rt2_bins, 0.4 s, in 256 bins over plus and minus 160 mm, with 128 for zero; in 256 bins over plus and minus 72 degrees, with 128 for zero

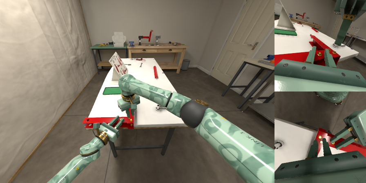R 540 40 115, -2 -4 -100, -56 83 -2, 17. L 539 106 73, 87 -50 -2, -50 -87 4, 29. Base. Head 0 35. Camera 178 0 532, 82 0 -57, 0 -100 0

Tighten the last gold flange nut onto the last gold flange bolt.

0 128 128 128 128 128 128 216 128 128 126 128 128 128 188 128 128 128 128 128
